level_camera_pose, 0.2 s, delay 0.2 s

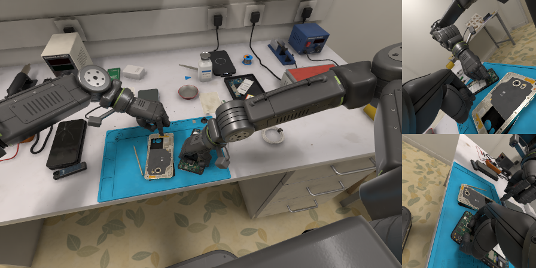R -14 485 267, 7 99 -9, -95 9 29, 7, tips 14 25 90, 15 53 91, 6 36 62, -8 34 55, -18 33 50. L -111 429 336, 27 96 -4, -95 28 12, 0, tips 17 -37 67, 15 -39 104, 5 -36 62, -8 -34 55, -18 -32 50. Base. Head -17 52. Camera 493, 0 79 61, 100 0 0
R496621317507599491405509529007t500500500i500500500m500500500r500500500l500500500 L472607334527596496405528512000t500500500i500500500m500500500r500500500l500500500 B500500500 E500500

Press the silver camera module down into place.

R497624317508599491405510529009t501500500i499505503 L472607334527596496405527512000i500499501l499500501 E499500
